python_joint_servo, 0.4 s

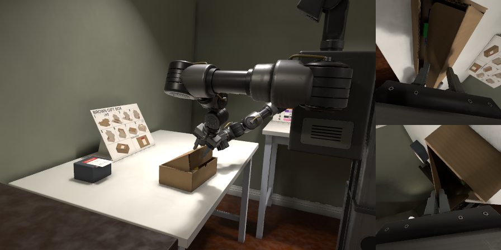R joints 54 63 -93 109 6 8 -6, 523 -213 136, 51 81 -29, -49 -1 -87, 6. L joints 91 -3 -107 101 -55 -34 89, 503 -114 143, 45 -38 -81, 86 -5 50, 42. Torso joints 753. Base. Camera 98 931 476, 40 -90 -19, -91 -42 4
right.servo_j([0.941, 1.101, -1.618, 1.911, 0.109, 0.137, -0.107])
right.gripper.move(0.006)
left.servo_j([1.585, -0.057, -1.869, 1.769, -0.961, -0.595, 1.560])
left.gripper.move(0.042)
torso.move(0.753)
base.move(0.000, 0.000, 0.000)

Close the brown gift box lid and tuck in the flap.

right.servo_j([0.861, 1.083, -1.626, 1.888, 0.230, 0.163, -0.259])
right.gripper.move(0.000)
left.servo_j([1.538, -0.070, -1.920, 1.799, -0.927, -0.739, 1.546])
left.gripper.move(0.056)
